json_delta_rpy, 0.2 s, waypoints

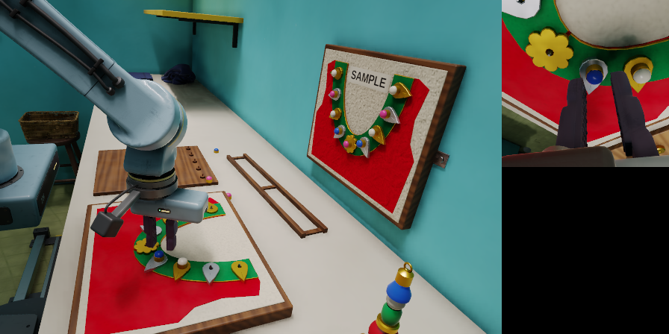R 402 -381 68, 0 1 -100, 88 -48 0, 20. Base. Camera 370 -805 385, 36 84 -41, 93 -36 8

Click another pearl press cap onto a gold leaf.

{"arm": {"position": {"x": 9.9, "y": 26.5, "z": 9.0}, "rotation": {"roll": 0.0, "pitch": 0.0, "yaw": 1.5}}, "base": {"forward": 0.1, "left": -0.1, "turn_left": 0.0}}
